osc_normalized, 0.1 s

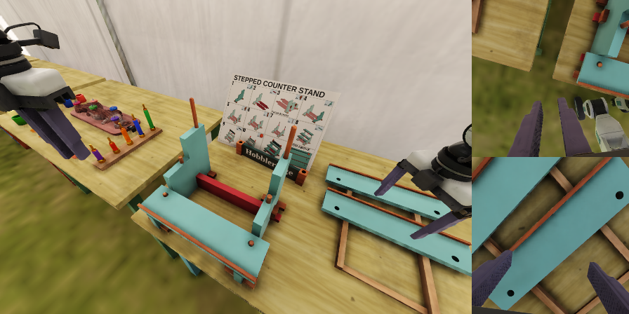R 405 -420 110, 0 0 -100, -98 -18 0, 114. L 412 369 283, 0 1 -100, -4 -100 -1, 23. Base. Head 3 43. Camera 152 4 532, 72 4 -69, 5 -100 0

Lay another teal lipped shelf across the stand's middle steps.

[0.001, -0.012, -0.009, -0.004, 0.001, -0.108, -0.79, 0.000, 0.000, 0.000, 0.000, 0.000, 0.000, 0.63, 0.000, 0.000, 0.000, 0.000, 0.000]
